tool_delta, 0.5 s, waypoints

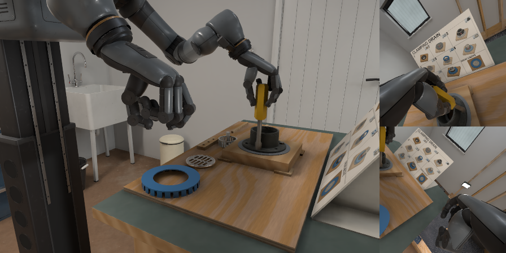R -48 115 388, 0 100 0, 96 -1 -27, 9, tips 17 29 107, 25 64 109, 6 44 75, -13 40 67. L 193 126 705, 1 100 0, -98 1 20, 22, tips 17 -28 123, 25 -66 125, 6 -67 124, -13 -41 66. Base. Camera 319, 0 27 96, 100 0 0

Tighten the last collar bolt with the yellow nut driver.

R501500500500500500501t500500500i500500500m500500500r500500500 L499505502499500621482t503469488i499516495m500516493r500500495
